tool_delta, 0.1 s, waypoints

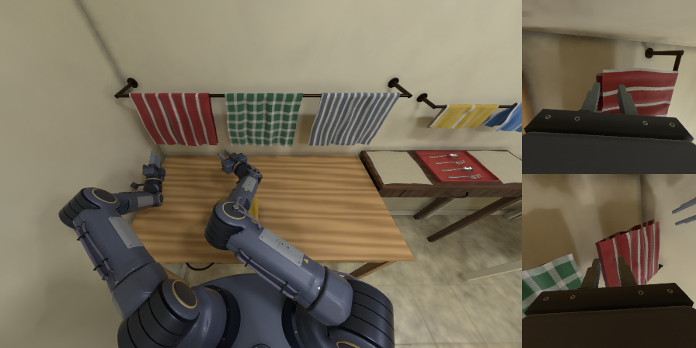R -180 561 623, -65 3 76, -75 -11 -65, 30. L -516 584 630, -16 -33 93, 6 -94 -32, 30. Base. Head 0 49. Camera 1598, 0 75 66, 100 0 0

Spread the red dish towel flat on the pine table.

R498492529500497494500 L497488520486498499500 B500501500 E499500
